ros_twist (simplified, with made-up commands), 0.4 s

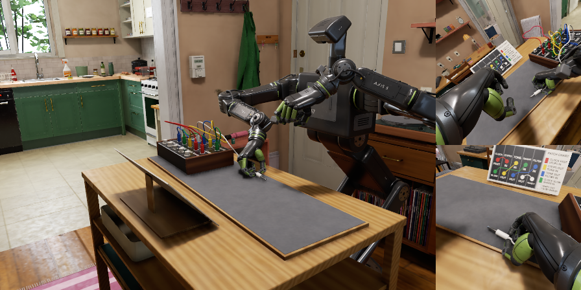R 486 93 8, 0 50 -86, 100 3 1, 1, tips 18 35 106, 18 58 107, 6 44 69, -10 40 62, -21 40 55. L 448 209 203, 10 -26 -96, -93 33 -19, 12, tips 17 -27 107, 17 -66 108, 6 -43 74, -10 -40 66, -22 -39 59. Base. Camera 1173 1028 450, -48 -84 -27, -86 50 -3

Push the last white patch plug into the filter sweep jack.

right_twist: {linear: {x: 0.001, y: 0.000, z: 0.002}, angular: {x: 0.00, y: 0.00, z: 0.00}}
right_gripper: {position: 0.010}
right_thumb: {thumb_x: 0.000, thumb_y: -0.025, thumb_z: 0.010}
right_index: {index_x: -0.005, index_y: 0.026, index_z: 0.005}
right_middle: {middle_x: 0.001, middle_y: 0.003, middle_z: 0.010}
right_ring: {ring_x: 0.001, ring_y: 0.002, ring_z: 0.009}
right_little: {little_x: -0.002, little_y: -0.004, little_z: 0.009}
left_twist: {linear: {x: 0.000, y: 0.000, z: 0.000}, angular: {x: 0.00, y: 0.00, z: 0.00}}
left_gripper: {position: 0.013}
left_thumb: {thumb_x: 0.000, thumb_y: 0.000, thumb_z: 0.000}
left_index: {index_x: 0.000, index_y: 0.000, index_z: 0.000}
left_middle: {middle_x: 0.000, middle_y: 0.000, middle_z: 0.000}
left_ring: {ring_x: 0.000, ring_y: 0.000, ring_z: 0.000}
left_little: {little_x: 0.000, little_y: 0.000, little_z: 0.000}
cmd_vel: {linear: {x: 0.000, y: 0.000}, angular: {z: 0.000}}
